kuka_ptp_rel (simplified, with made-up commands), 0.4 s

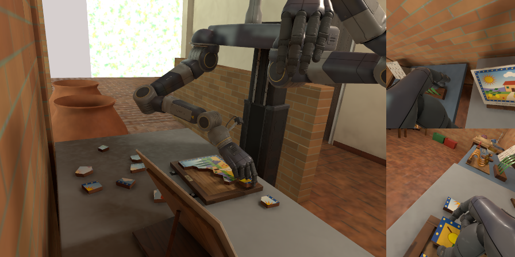R joints 4 56 -106 101 51 -36 27, 184 187 38, -28 15 -95, 12 98 13, 31, tips 15 15 124, 16 77 125, 6 45 63, -10 43 56, -22 42 51. L joints 81 103 -43 98 81 -109 44, 402 410 443, 0 0 -100, -87 -50 0, 96, tips 15 12 123, 21 -106 124, 4 -106 125, -13 -107 122, -28 -104 102. Torso joints 582. Base. Camera 829 689 475, -59 -74 -32, -79 61 6

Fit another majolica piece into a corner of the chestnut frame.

R: PTP_REL {A1 2.56, A2 -2.03, A3 -1.82, A4 0.20, A5 -2.61, A6 3.16, A7 -1.12}
R: GRIP(15.7)
